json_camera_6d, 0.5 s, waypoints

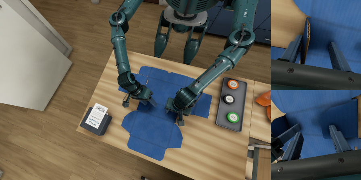R 77 73 681, 56 56 61, -71 -5 70, 56. L 203 124 686, 3 46 89, -94 -30 18, 56. Base. Camera 1583, -11 -31 -94
{"right": {"position": [0.077, 0.073, 0.681], "rotation": [-0.424, 0.827, -0.369, -0.711, -0.052, 0.702], "gripper": 0.056}, "left": {"position": [0.203, 0.124, 0.686], "rotation": [-0.346, 0.837, -0.424, -0.938, -0.296, 0.181], "gripper": 0.056}, "base": [0.000, 0.000, 0.000]}

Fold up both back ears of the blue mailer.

{"right": {"position": [0.083, 0.081, 0.700], "rotation": [-0.418, 0.827, -0.375, -0.741, -0.072, 0.668], "gripper": 0.056}, "left": {"position": [0.201, 0.123, 0.690], "rotation": [-0.347, 0.838, -0.421, -0.937, -0.300, 0.176], "gripper": 0.056}, "base": [0.000, 0.000, 0.000]}
